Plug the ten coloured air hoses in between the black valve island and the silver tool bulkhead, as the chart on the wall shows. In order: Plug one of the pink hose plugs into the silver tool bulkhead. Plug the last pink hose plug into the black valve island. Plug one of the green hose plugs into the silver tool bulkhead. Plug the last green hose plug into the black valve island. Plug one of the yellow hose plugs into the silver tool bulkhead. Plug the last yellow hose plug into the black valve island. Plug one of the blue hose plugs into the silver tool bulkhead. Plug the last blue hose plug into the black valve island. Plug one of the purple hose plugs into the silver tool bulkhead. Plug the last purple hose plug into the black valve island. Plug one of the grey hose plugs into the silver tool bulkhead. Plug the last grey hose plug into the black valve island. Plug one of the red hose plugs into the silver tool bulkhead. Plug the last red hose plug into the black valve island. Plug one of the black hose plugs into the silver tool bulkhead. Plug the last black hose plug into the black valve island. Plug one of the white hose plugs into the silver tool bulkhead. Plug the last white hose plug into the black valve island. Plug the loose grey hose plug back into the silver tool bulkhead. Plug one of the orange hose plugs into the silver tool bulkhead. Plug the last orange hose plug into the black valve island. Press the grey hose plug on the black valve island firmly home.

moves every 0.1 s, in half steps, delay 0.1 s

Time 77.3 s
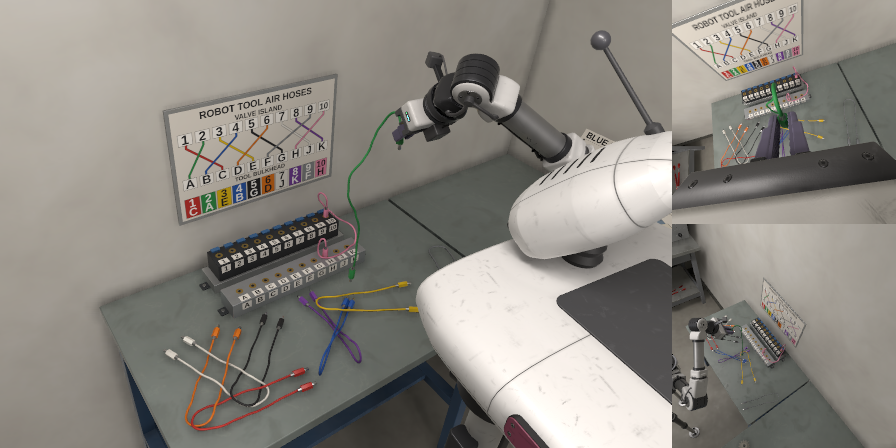C537 R536623485465573558586501551013e627637450

hold
hold
hold
hold
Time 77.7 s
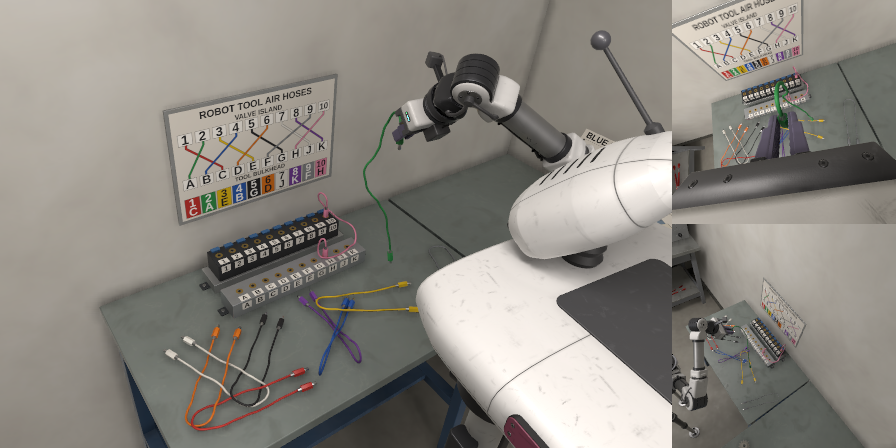C537 R536623485465573558586501551013e627637450

hold
hold
hold
hold
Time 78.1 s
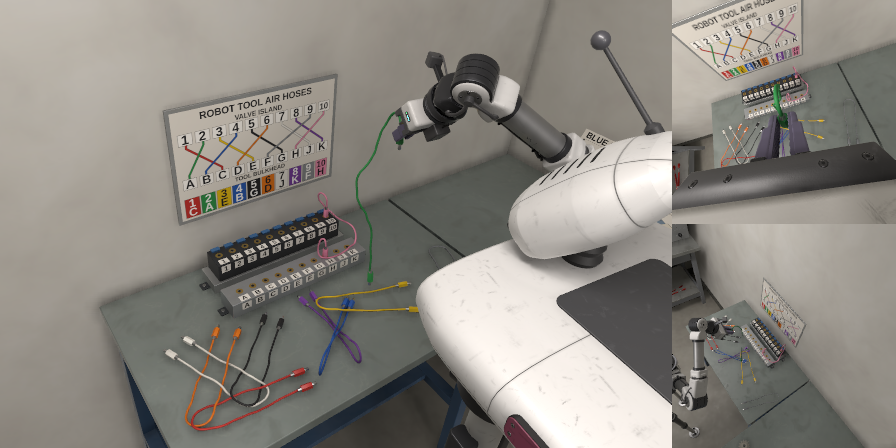C537 R536623485465573558586501551013e627637450

hold
hold
hold
hold
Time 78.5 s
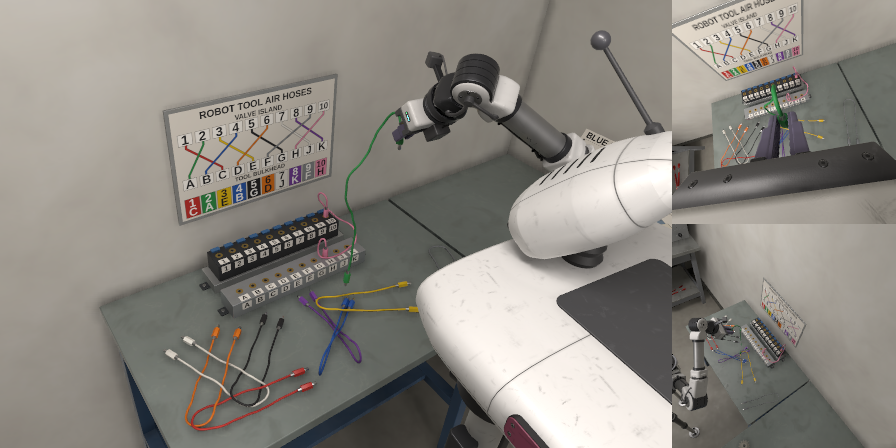C537 R536623485465573558586501551013e627637450

hold
hold
hold
hold
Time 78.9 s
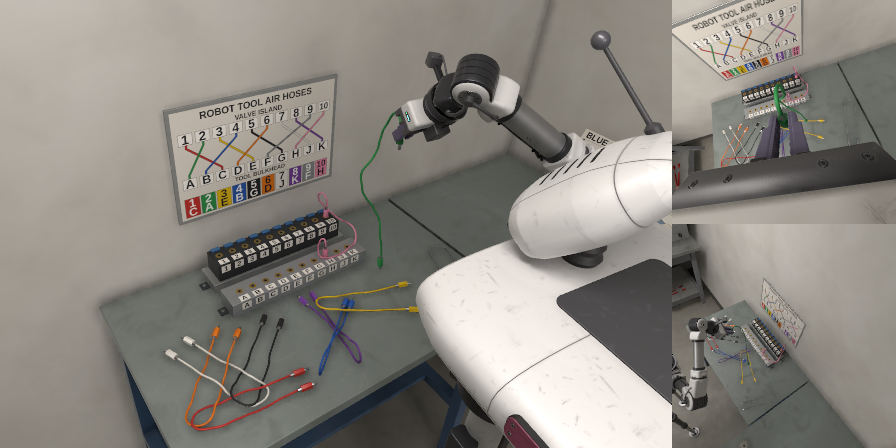C537 R536623485465573558586501551013e627637450

hold
hold
hold
hold
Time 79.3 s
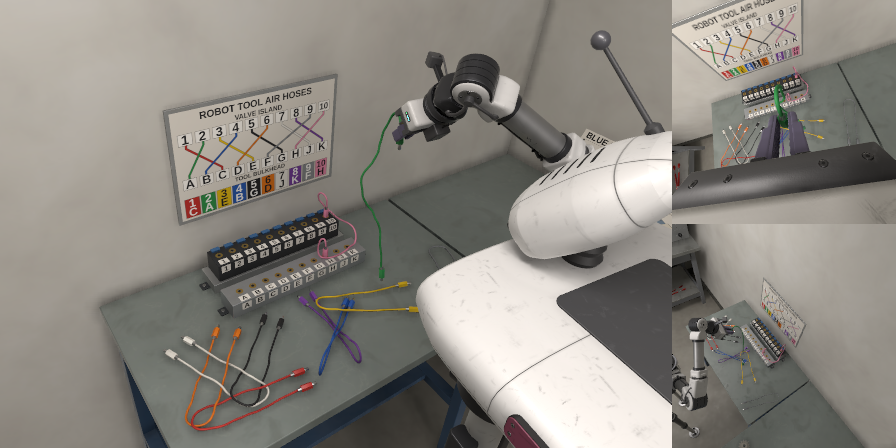C537 R536623485465573558586501551013e627637450

hold
hold
hold
hold
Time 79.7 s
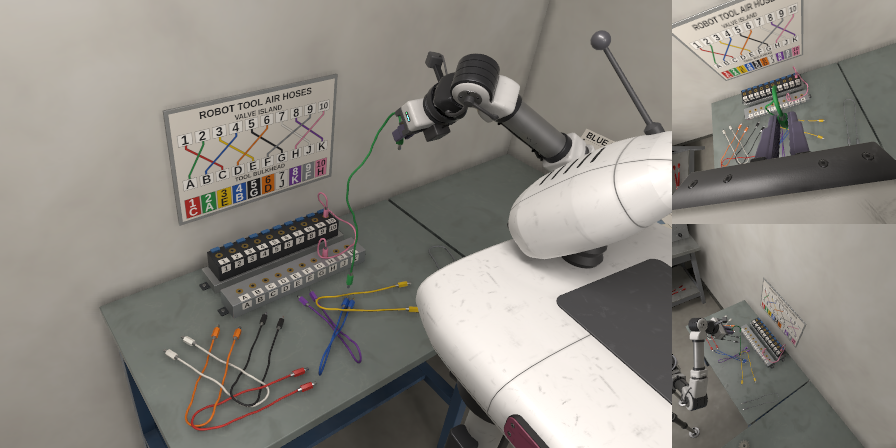C537 R536623485465573558586501551013e627637450

hold
hold
hold
hold
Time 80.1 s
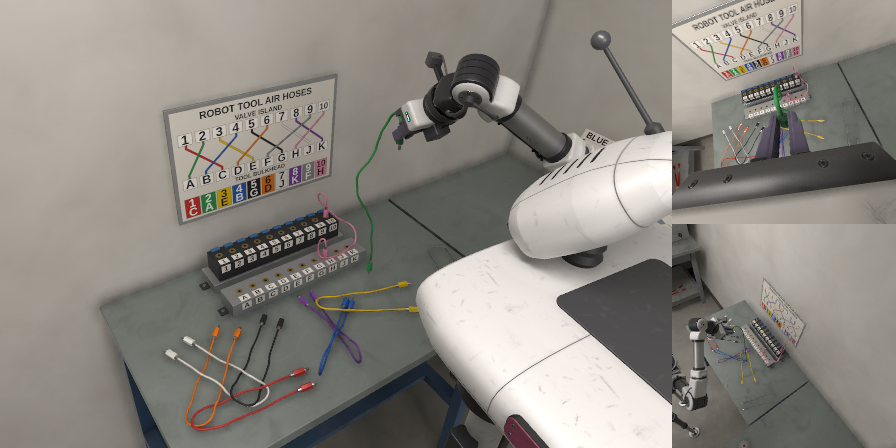C537 R536623485465573558586501551013e627637450

hold
hold
hold
hold
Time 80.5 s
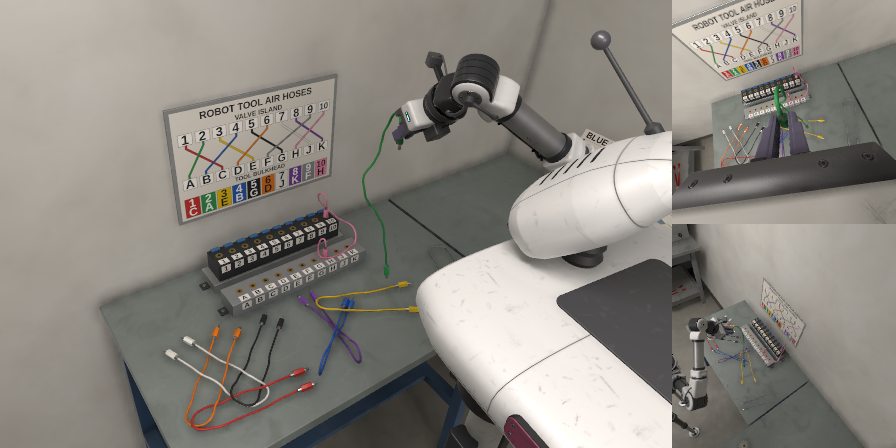C537 R536623485465573558586501551013e627637450

hold
hold
hold
hold
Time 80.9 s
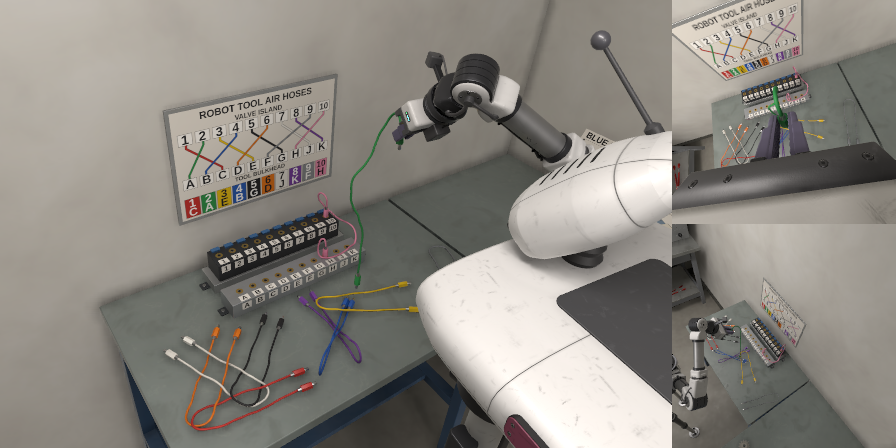C537 R536623485465573558586501551013e627637450

hold
hold
hold
hold
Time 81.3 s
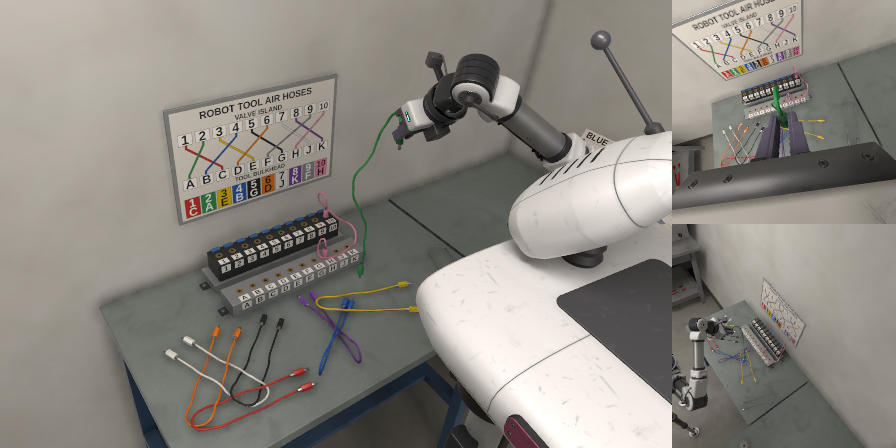C537 R536623485465573558586501551013e627637450

hold
hold
hold
hold
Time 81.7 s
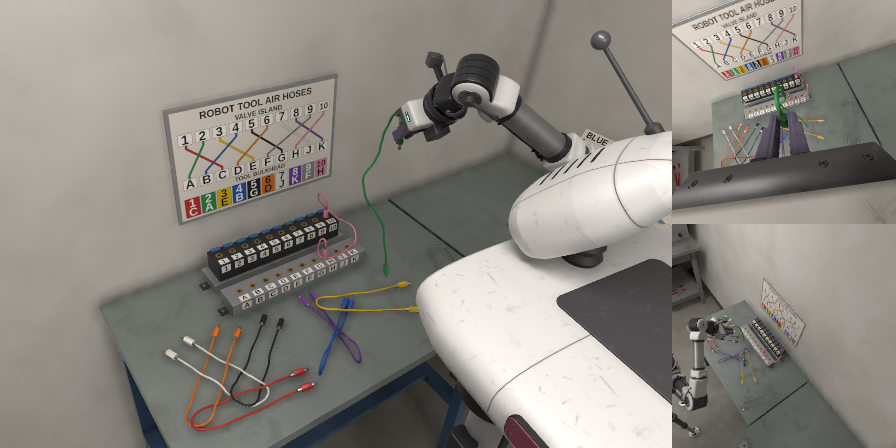C537 R536623485465573558586501551013e627637450

hold
hold
hold
hold
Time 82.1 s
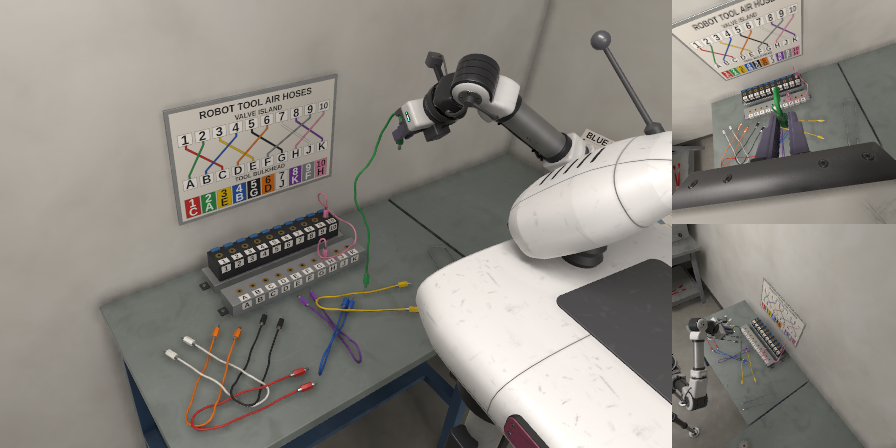C537 R536623485465573558586501551013e627637450

hold
hold
hold
hold
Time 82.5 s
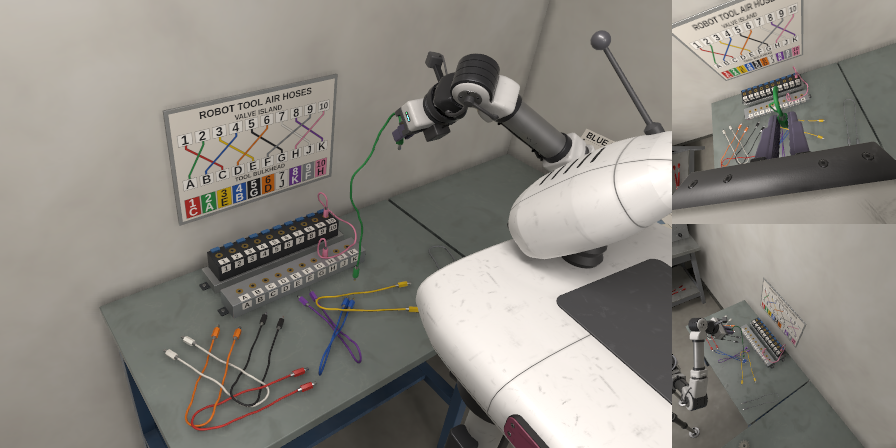C537 R536623485465573558586501551013e627637450

hold
hold
hold
hold
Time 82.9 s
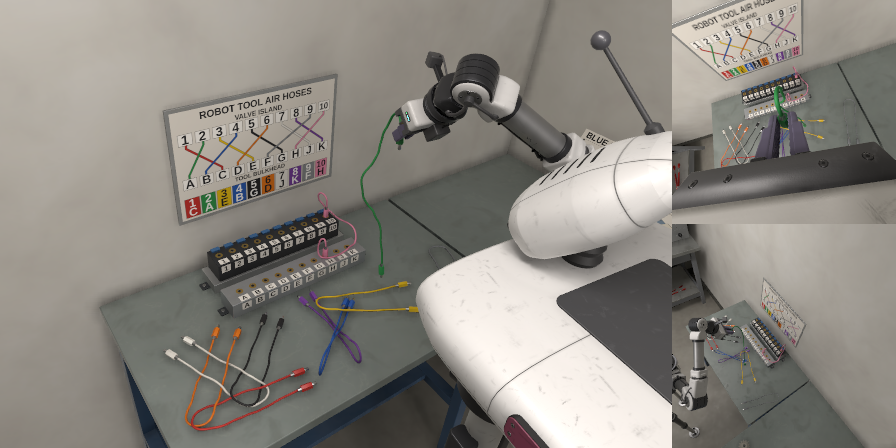C537 R536623485465573558586501551013e627637450

hold
hold
hold
hold
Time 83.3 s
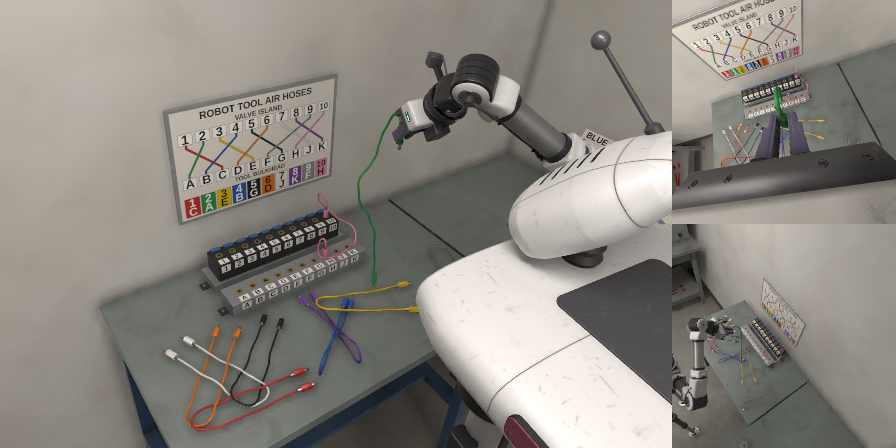C537 R536623485465573558586501551013e627637450

hold
R491512482500496500500
R480524463500494500500
R467540440500490500500
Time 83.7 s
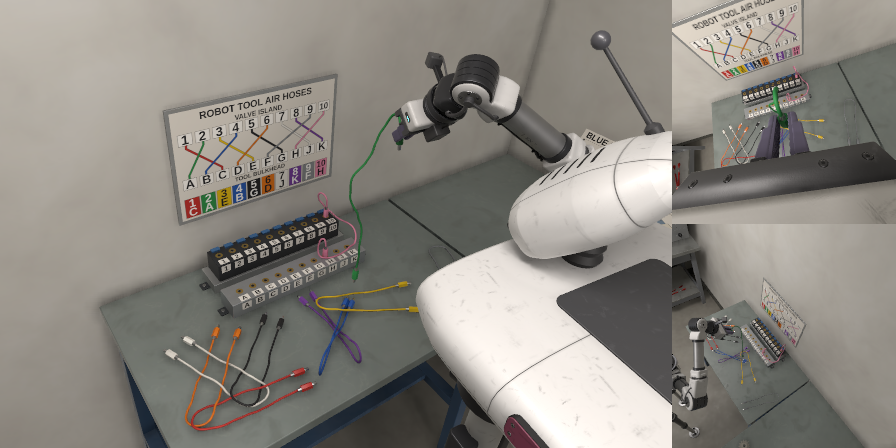C537 R535624484464573558586501552013e627637450

R456552422500486500500
R449562411500484500500
R447566413500484500500
R444572431500486500500
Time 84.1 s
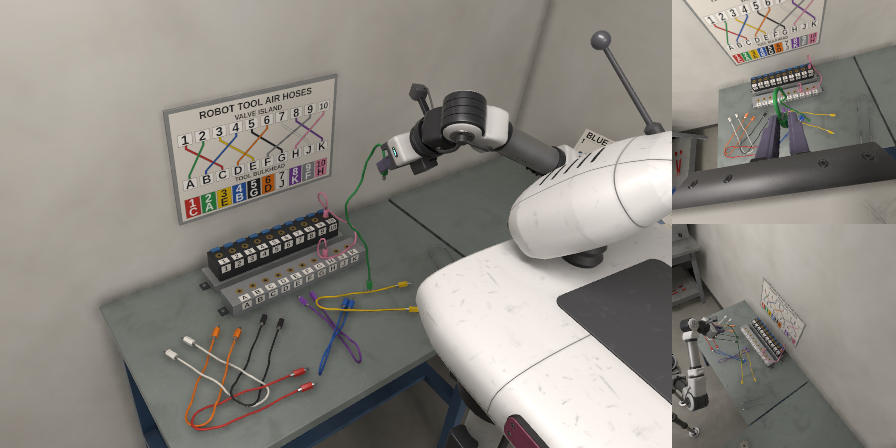C537 R527635468459573555581500559013e626638451

R441578457498488500500e470506532
R436586494e451524557
R431590522e443530563
R424584540e430534566
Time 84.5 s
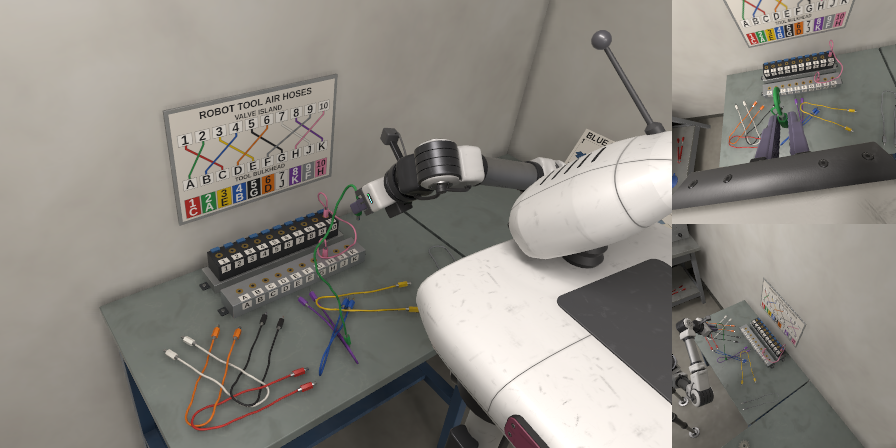C537 R515651459456573552576500565013e620640458

R417574547502502500500e423530562
R407562553e409536563
R401554558500504502500e409528551
R401556560500504502500e416518537
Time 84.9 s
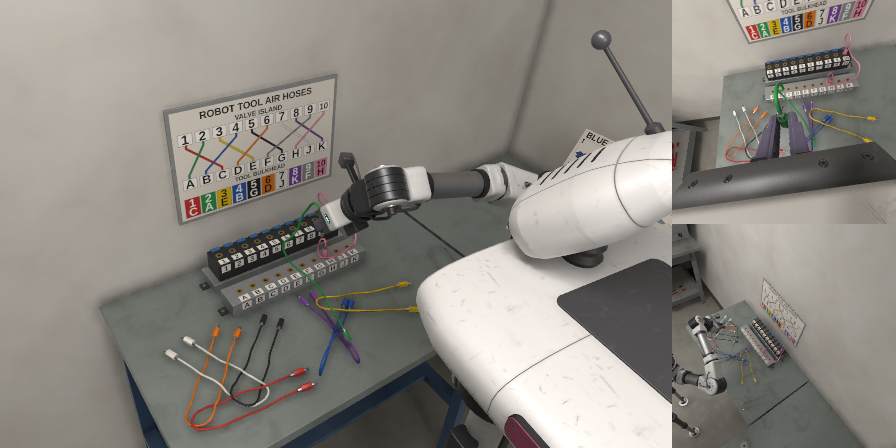C537 R497667468456573552576500564013e604646471

R405562557502504502500
R411568555
R415574555502504500500
R421584553500504500500
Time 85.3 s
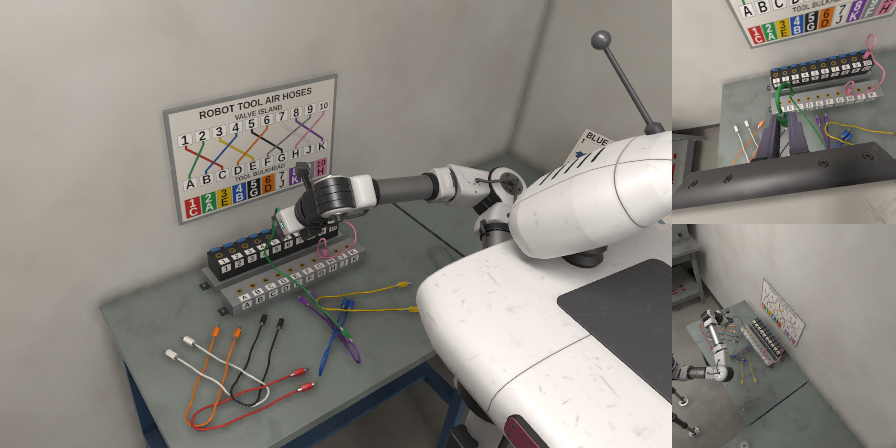C537 R477680479457573553578501563012e587650477

R425590550500504502500
R435598548502504502500
R442602545504504502500
R451602547508504506500
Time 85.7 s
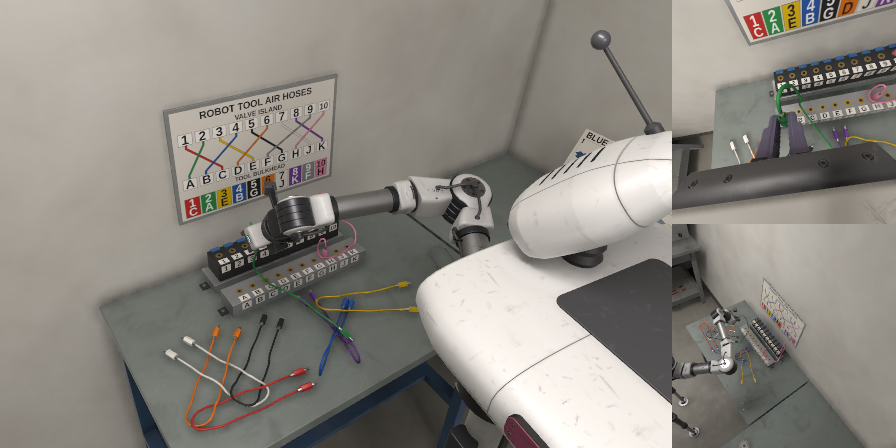C537 R461699489459573554580500560012e572658481

R457598547511502509500e466546508
R468590542513502509500e472542506
R478580533510502507500e480542505
R489570521506502506500
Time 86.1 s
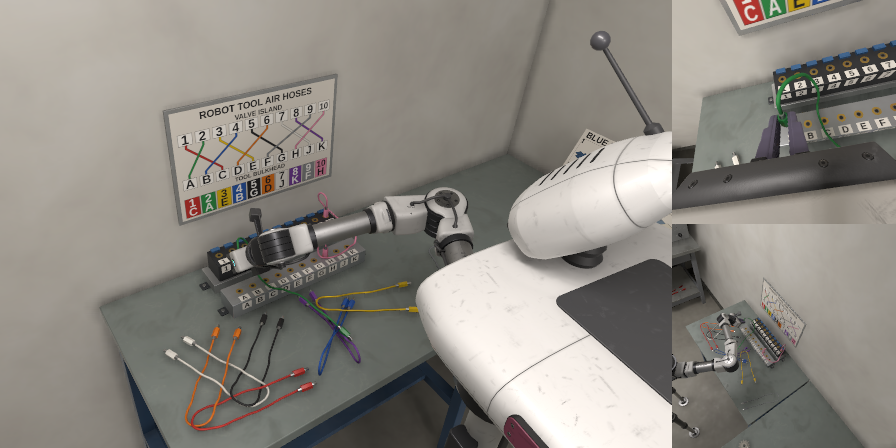C537 R451720497457568559581500559012e564668483

R497560512504500504500
R498544506
R500532502
R500516500
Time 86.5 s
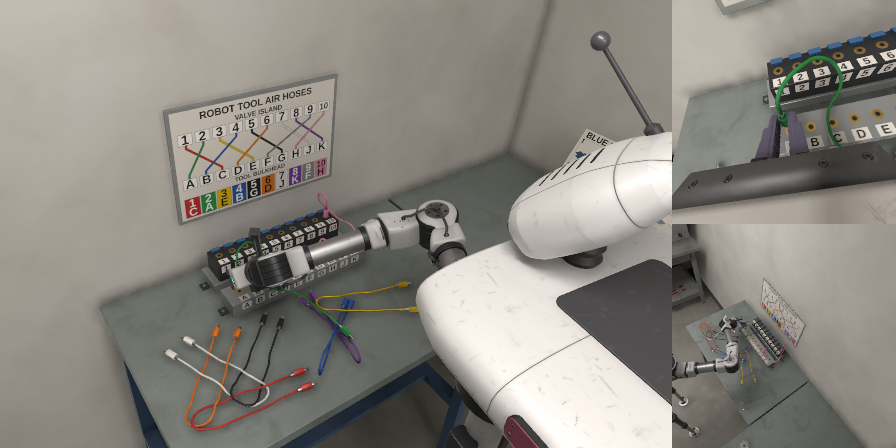C537 R450733500455564562581501558012e563676484

R500506502
R500500502
hold
hold
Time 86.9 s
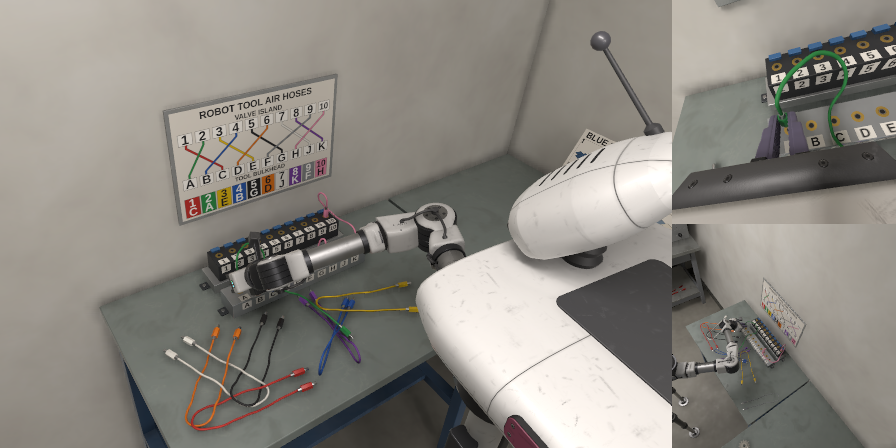C537 R450735500455564562581501558012e562678484

R502508498502500500500
R504516498504500502500
R504520498
R502520500
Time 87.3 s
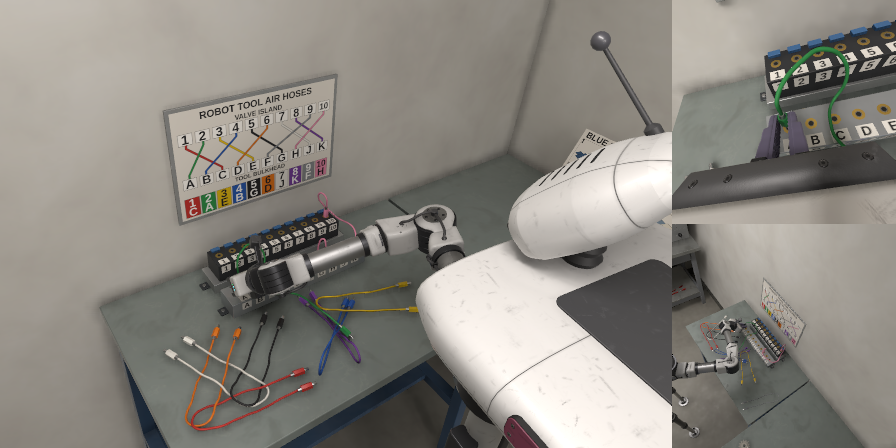C537 R450737499454563563581500558012e562679484

R500524500
R500524500
R500516500
R500510500
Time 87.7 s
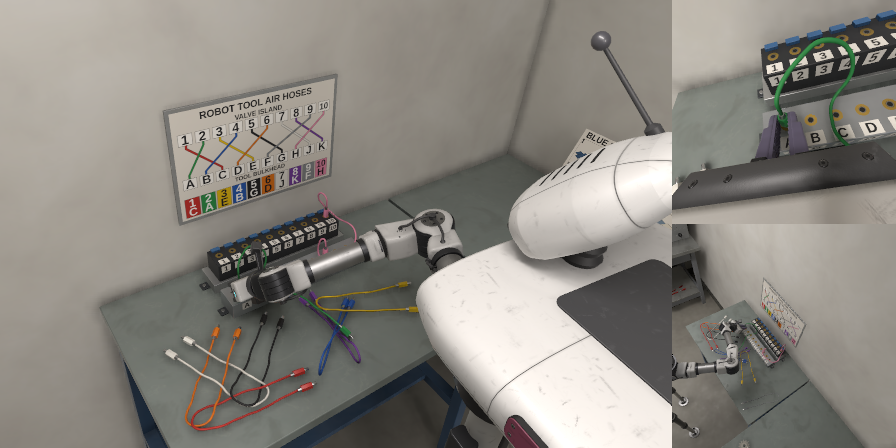C537 R450741499454562563581500558012e562682484

hold
hold
R500520500
R500532500
R500536500e494510500
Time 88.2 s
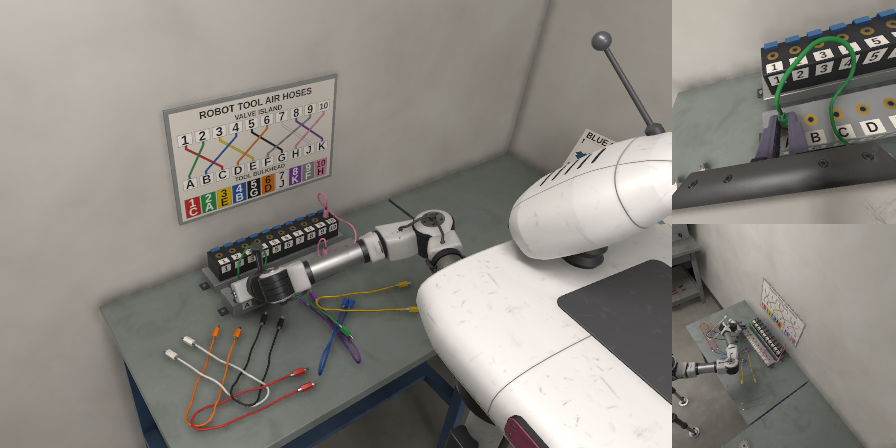C537 R450742499454562564581500558012e562683484

R500540500e494512498
R500532500
hold
hold
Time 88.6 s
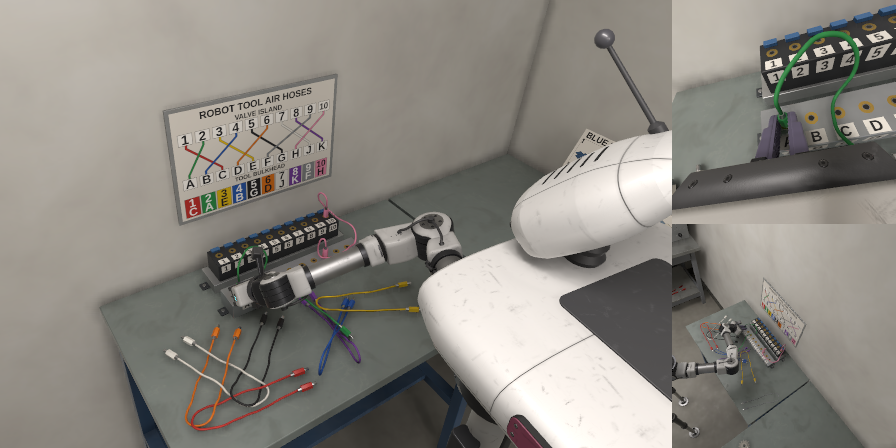C537 R450743500453560565581500558012e562684484

R500514500
R502500500
R502496498
hold
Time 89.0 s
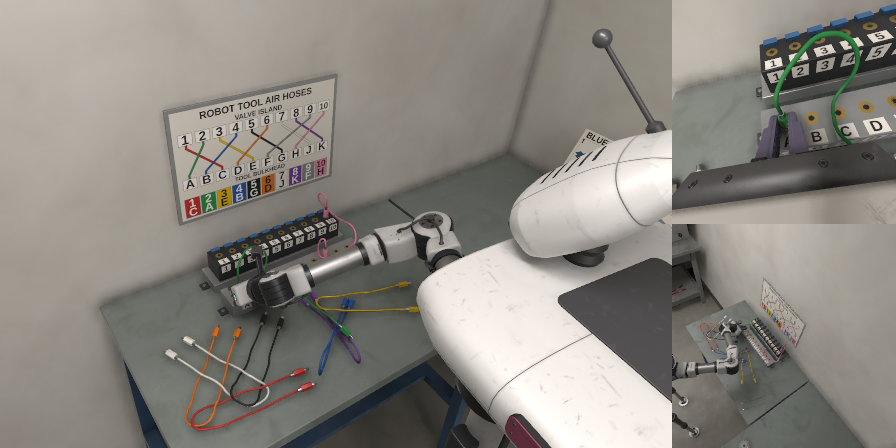C537 R450743500454562564581500558012e562683484

hold
R502498498500500498512
R502500498
hold
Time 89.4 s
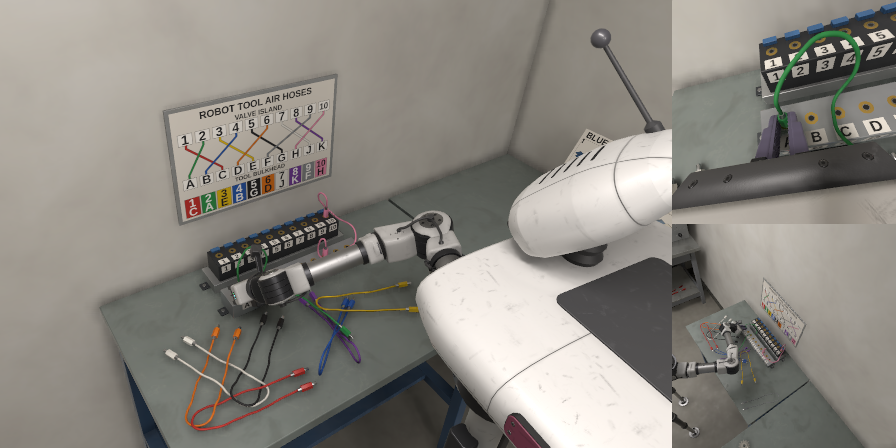C537 R450743500455563563581500558014e562683484

R500502498498500500500
R500502500
hold
hold
hold
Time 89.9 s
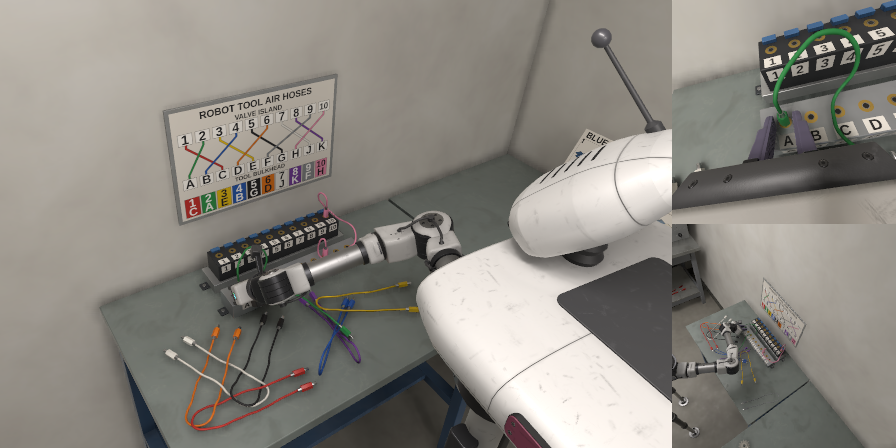C537 R450744499455563563581500558024e562683484

R509482487
R523462475496500498500
R542440464487500491500e532446500
R560428459479498485500e548430497
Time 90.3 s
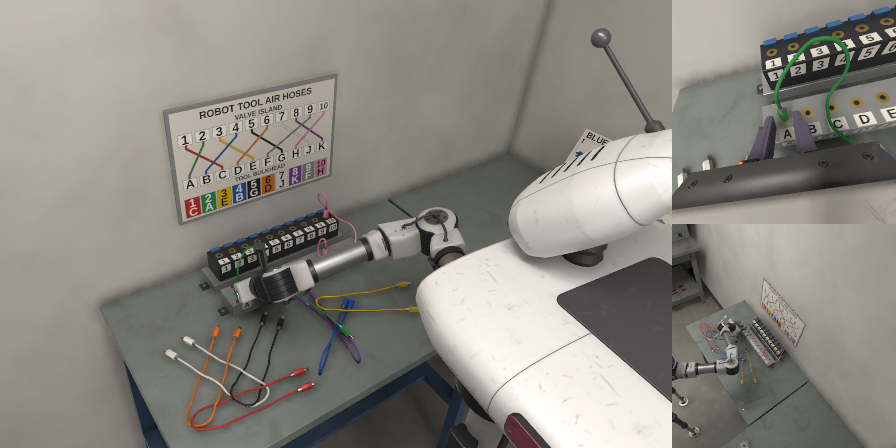C537 R453738496455565561581501558024e564681484

R582440461469496478500
R600462466458496470500
R616492469452496463500
R625514471448496461500
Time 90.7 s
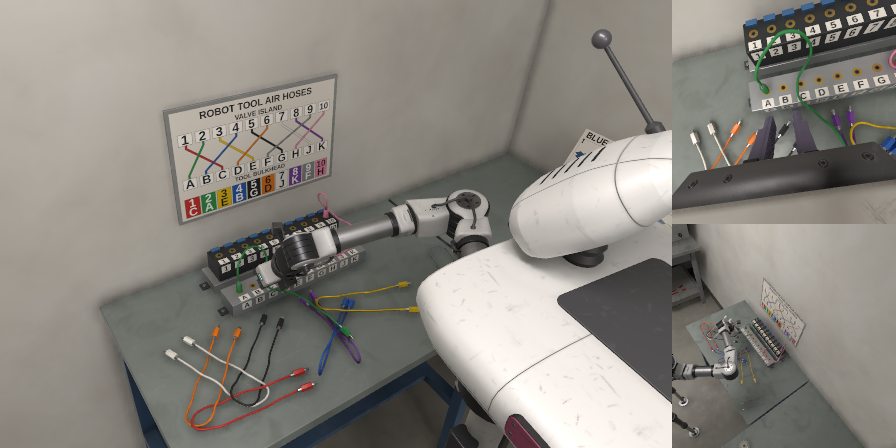C537 R472727488467584543580501560024e577668483

R629532473448496461500
R631538475448496459500
R627542477450494461500
R615542477452494463500
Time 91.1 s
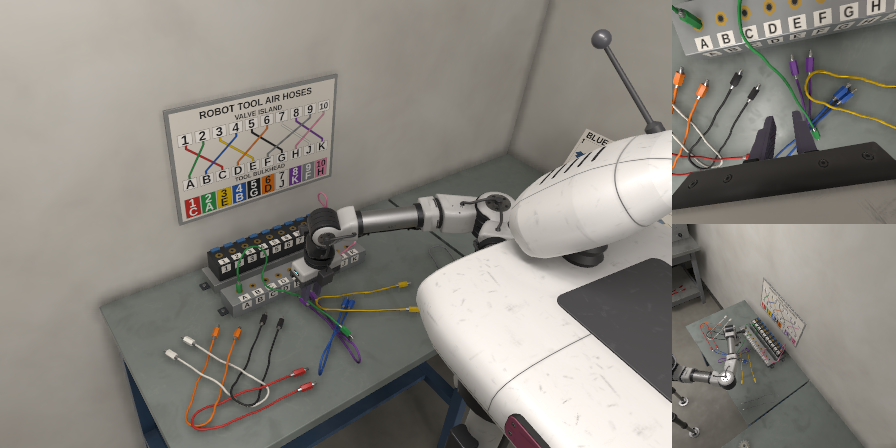C537 R498734483493599508578500563024e591667481

R593536483462496470500
R565528486473498478500
R536516492485500487500
hold
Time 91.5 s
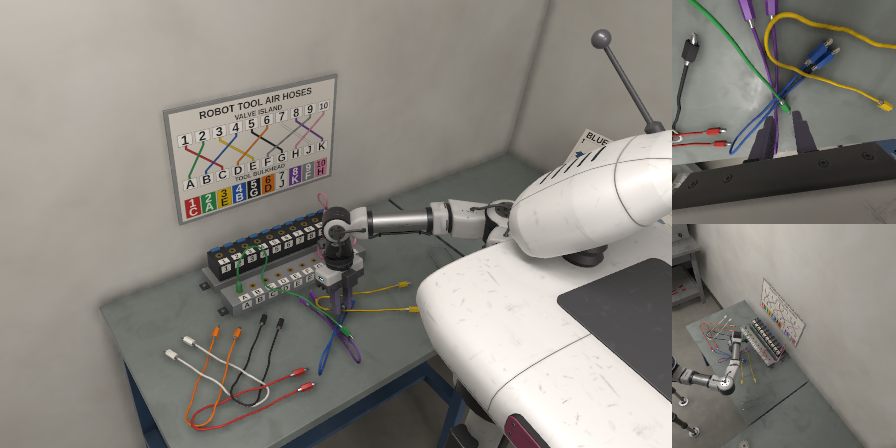C537 R516740480512598485576501565024e598671480

hold
hold
R517520483496488494500e500518502
R534540466489476489500e504526502
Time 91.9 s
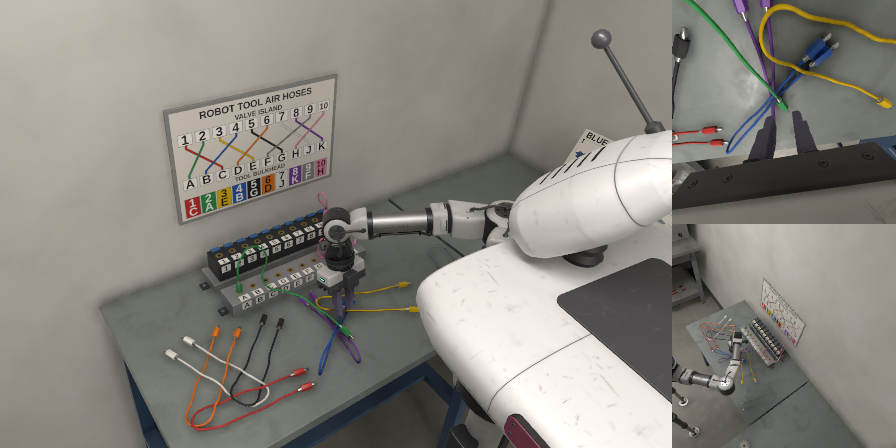C537 R516741480514598484576500565024e598671480

R540556458487474487500
R534556464487476487500
R519548477489484491500
R508534492494494494500
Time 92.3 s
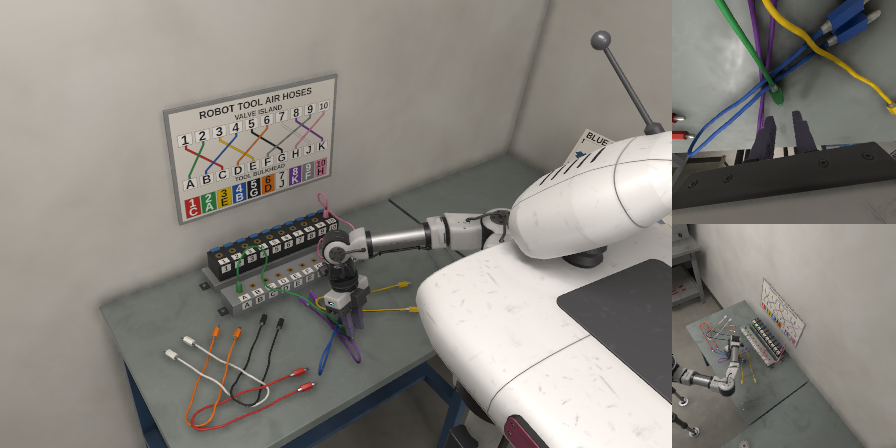C537 R524752472526594479562500578024e598677481

R502518498498500496500
hold
hold
hold
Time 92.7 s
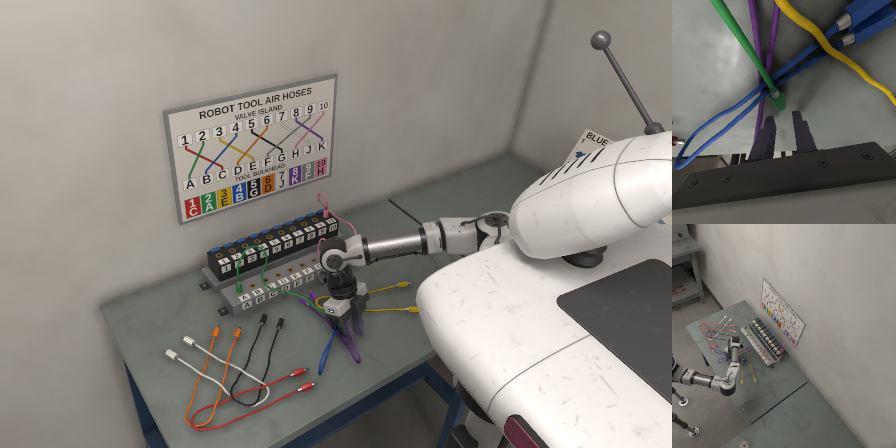C537 R524755471528593477562500579024e596679482

R485500513
R471500524
R466500528
R467500526
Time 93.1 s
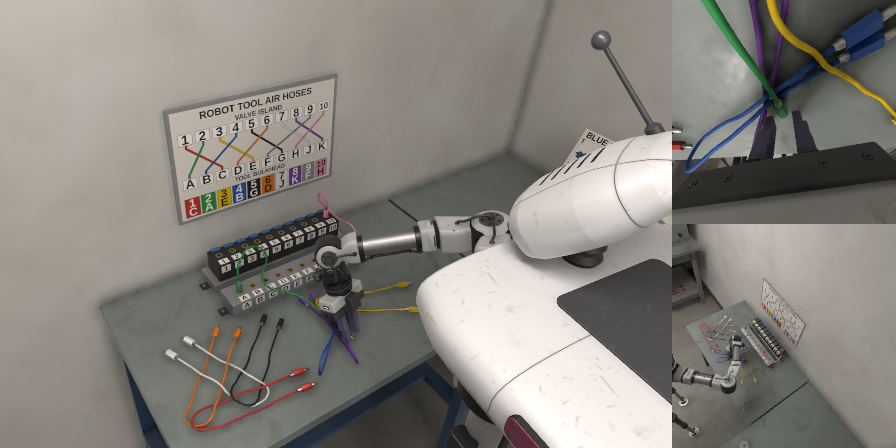C537 R521755474528593477562500579024e593680482

R479500517
hold
hold
hold
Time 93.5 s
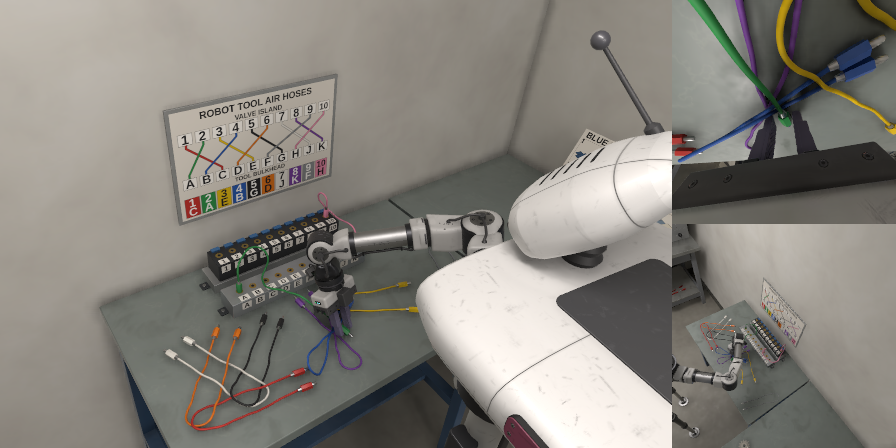C537 R517755477528593477562500579024e589680483

hold
hold
hold
hold
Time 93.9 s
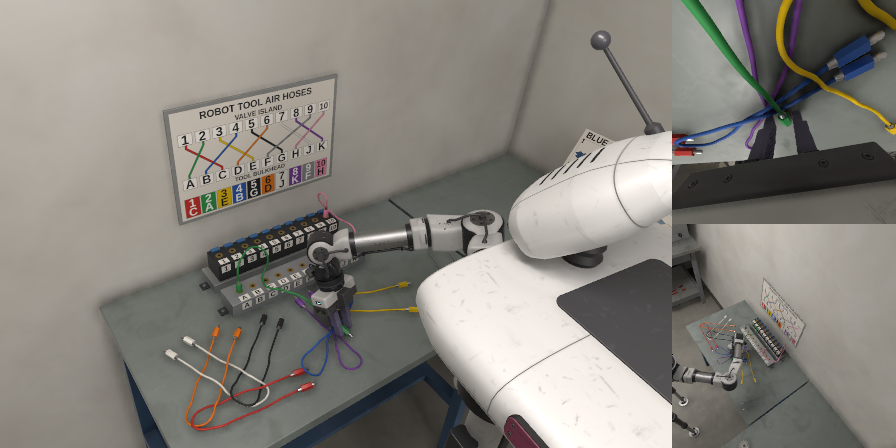C537 R517755477528593477562500579024e589680483

hold
hold
R502500502500500500476
R502500504
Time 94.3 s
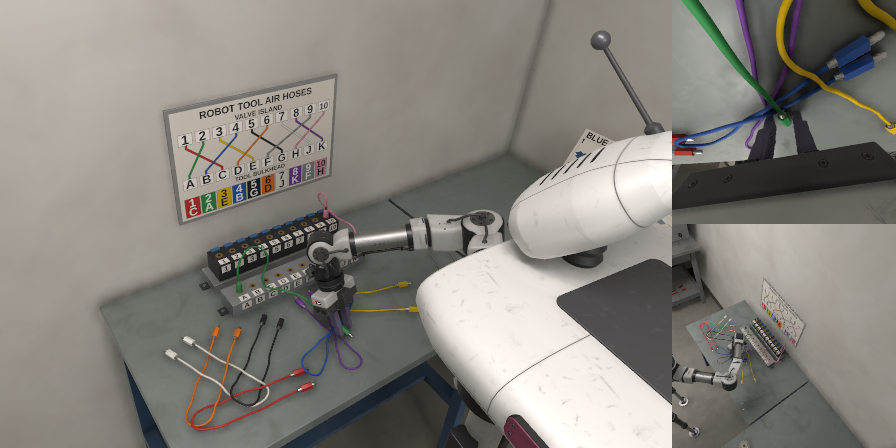C537 R517755477528593478562500579024e589680483

hold
hold
hold
hold
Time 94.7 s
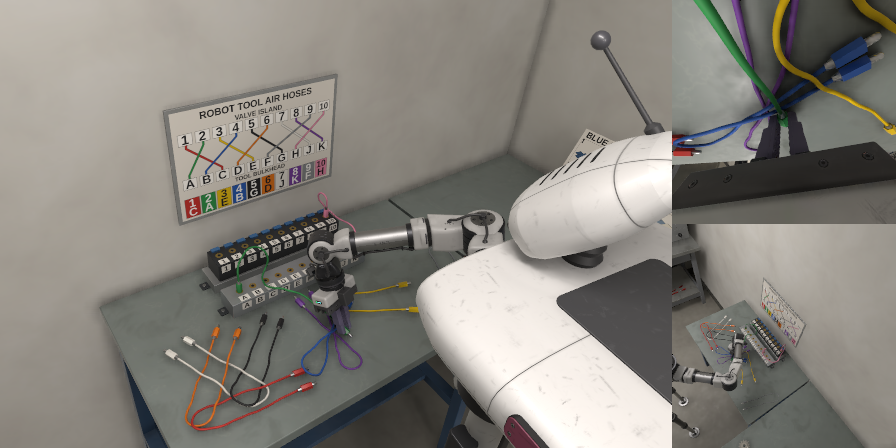C537 R517755478528593478562500579012e589680483

hold
hold
hold
hold
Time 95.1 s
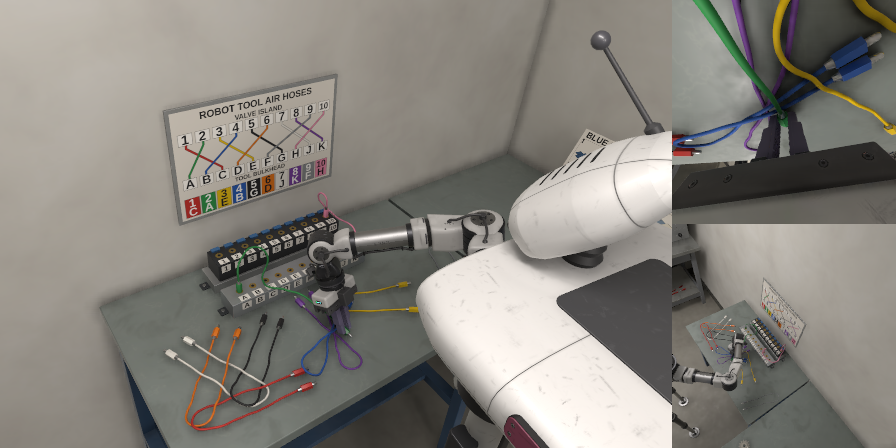C537 R517755478528593478562500579012e589680483

R500476500502500502500
R498450500504502506500
R494420504511504513500
R485402511517506519500
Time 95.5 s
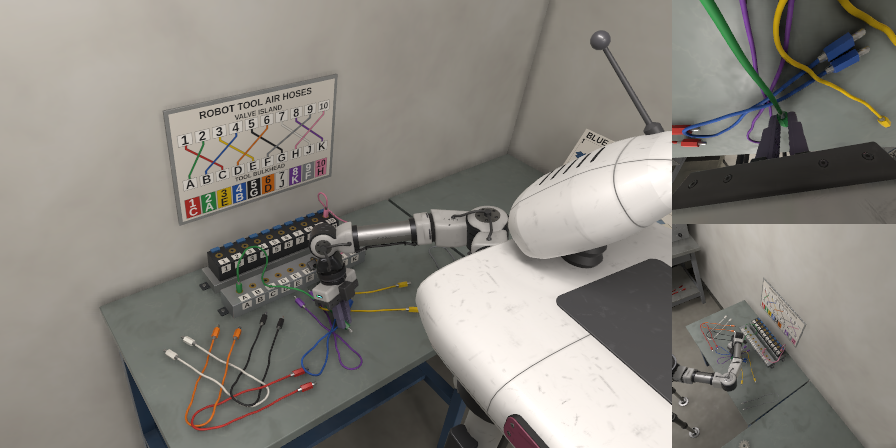C537 R517748478525595480562500578012e590677483

R467392520519508523500
R452392529519508523500e504458492
R440396537519506523500e488460495
R432402538519506523500
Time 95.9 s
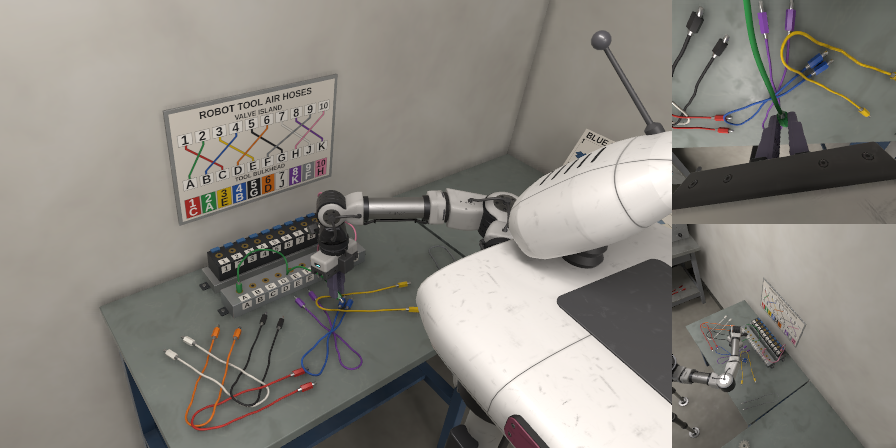C537 R509726483509599492566500575012e595666480

R430414530523508525500
R431430518528508528500
R434454500534510534500
R435474490538512536500
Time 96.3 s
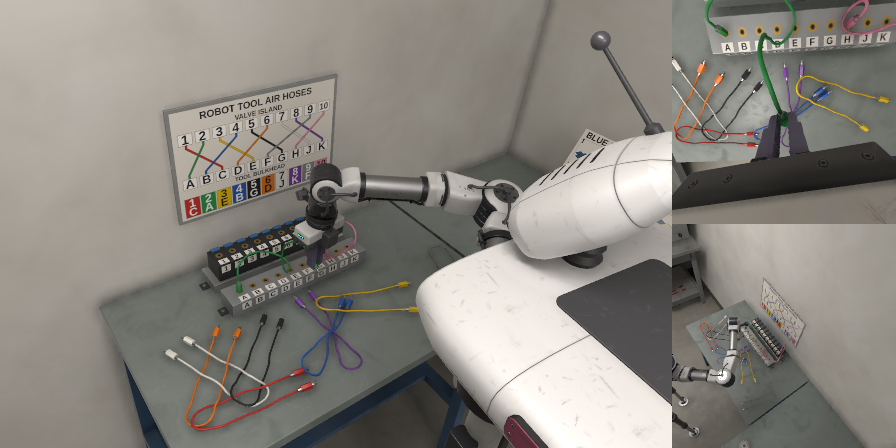C537 R495709488490599510571500571012e591658479

R430488500538512534500
R423492522534508530500
R417492553525506523500
R412490575519506517500
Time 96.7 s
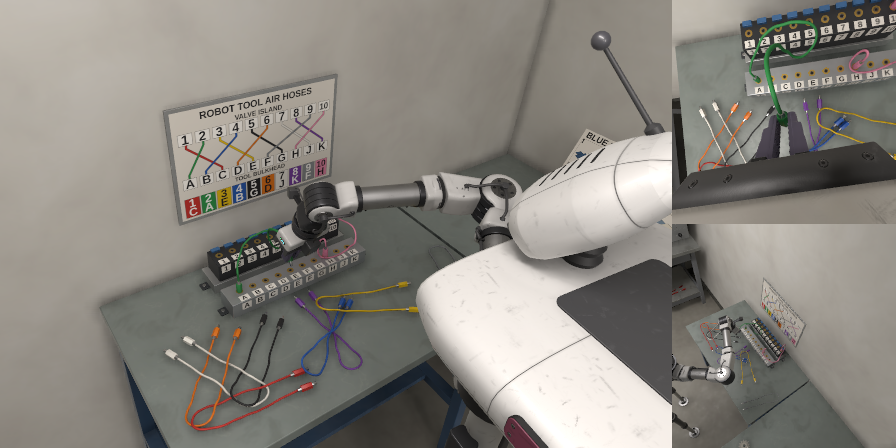C537 R480706489470588535576500565012e589655479

R409488587517506515500
R407490591519504515500
R409492593519504513500
R413498591519504513500
